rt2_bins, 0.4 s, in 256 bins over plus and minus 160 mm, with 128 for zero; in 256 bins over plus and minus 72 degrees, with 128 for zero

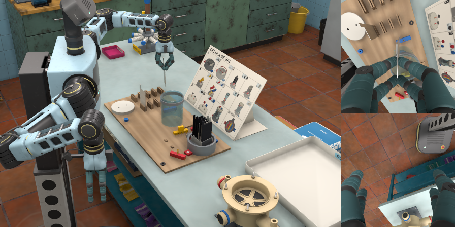R 131 -489 319, 0 0 -100, 0 100 0, 112, tips 19 -66 131, 19 66 131, -19 66 131, -19 -66 131. L 415 379 282, 0 0 -100, 100 3 0, 0, tips 18 5 130, 19 -7 131, -19 -5 130, -19 5 130. Base. Camera 248 -1570 1248, 8 84 -53, 100 -10 0

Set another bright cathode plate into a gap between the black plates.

0 128 128 128 128 128 128 0 128 128 128 128 128 128 128 128 128 128 128 128 155 58 135 128 128 98 254 128 128 128 128 128 128 128 128 128 128 128 128 128 128 128
